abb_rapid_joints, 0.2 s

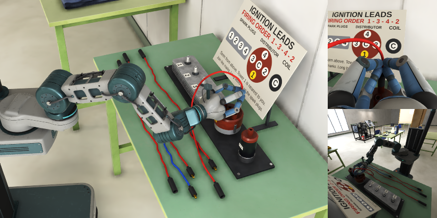R joints 17 4 62 89 -70 -38 77, 845 -8 182, 89 45 7, 37 -64 -68, 5, tips 0 -11 158, 14 0 158, 0 12 157, -12 0 158. Torso joints 533. Base. Camera 477 -1246 1204, 6 75 -65, 100 -8 0
MoveAbsJ [17.3,3.7,62.1,89.0,-70.3,-38.4,77.0], vmax, fine, tool0;
g_MoveTo 4.5;
Set_thumb [0.0,-11.4,157.8];
Set_index [14.4,0.0,158.4];
Set_middle [0.0,12.2,157.4];
Set_ring [-12.0,0.0,158.0];
Set_torso [532.6];
Set_base [0.0,0.0,0.0];

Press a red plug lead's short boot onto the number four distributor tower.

MoveAbsJ [17.4,3.6,63.0,88.3,-70.6,-38.6,76.6], vmax, fine, tool0;
g_MoveTo 0.0;
Set_thumb [0.0,13.1,142.3];
Set_index [-22.5,0.0,131.4];
Set_middle [0.0,-21.8,132.4];
Set_ring [23.0,0.0,132.0];
